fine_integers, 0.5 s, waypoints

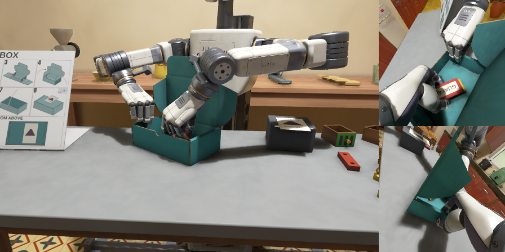R 574 -29 45, 3 10 -99, 29 95 11, 0, tips 15 35 124, 16 53 126, 7 45 63, -10 43 56, -22 41 51. L 577 92 47, -37 -15 -92, -74 65 19, 27, tips 15 -17 124, 15 -73 125, 7 -45 63, -10 -43 56, -22 -41 51. Base. Camera 1151 444 287, -83 -46 -31, -49 87 1
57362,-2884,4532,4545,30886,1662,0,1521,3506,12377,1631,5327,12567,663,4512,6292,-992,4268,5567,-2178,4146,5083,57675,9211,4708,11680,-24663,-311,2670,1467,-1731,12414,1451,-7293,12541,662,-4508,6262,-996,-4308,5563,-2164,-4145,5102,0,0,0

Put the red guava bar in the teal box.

57419,-2940,3970,4547,30970,1568,0,2123,7519,10175,2535,1313,9960,663,4514,6283,-1007,4250,5569,-2141,4146,5089,58122,9233,5508,11761,-24653,-273,2844,1471,-1513,12414,1453,-7503,12544,663,-4459,6287,-1029,-4256,5574,-2093,-4063,5167,4,0,-1
